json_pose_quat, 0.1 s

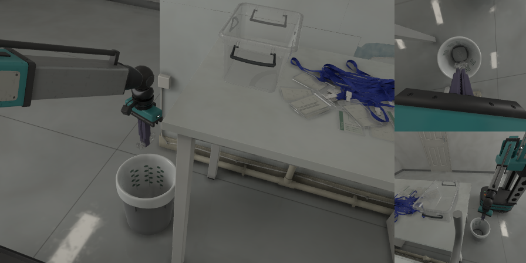R 294 670 445, 0 0 -100, -94 34 0, 2. Camera 680 -105 1230, -19 74 -64, 95 31 7
{"arm": {"position": [0.294, 0.670, 0.445], "rotation": [0.002, -0.574, 0.819, 0.000], "gripper": 0.002}}

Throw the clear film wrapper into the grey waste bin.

{"arm": {"position": [0.294, 0.670, 0.422], "gripper": 0.000}}
